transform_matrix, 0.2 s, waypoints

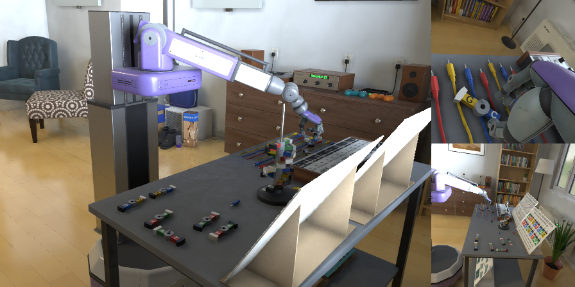R 566 431 45, -6 7 -100, 77 64 0, 29, tips 15 26 122, 23 69 123, 6 69 123, -8 31 79, -18 32 70. Base. Camera 1260 -1090 525, -60 74 -31, 77 63 3
matrix: -0.634 0.771 -0.062 0.566 0.768 0.637 0.072 0.431 0.095 -0.002 -0.995 0.045; gripper: 0.029; thumb: 0.015 0.026 0.122; index: 0.023 0.069 0.123; middle: 0.006 0.069 0.123; ring: -0.008 0.031 0.079; little: -0.018 0.032 0.070
base: 0.000 0.000 0.000

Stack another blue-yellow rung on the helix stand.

matrix: -0.634 0.770 -0.062 0.565 0.767 0.637 0.076 0.433 0.098 0.001 -0.995 0.045; thumb: 0.014 0.026 0.122; ring: -0.008 0.031 0.077; little: -0.017 0.032 0.071
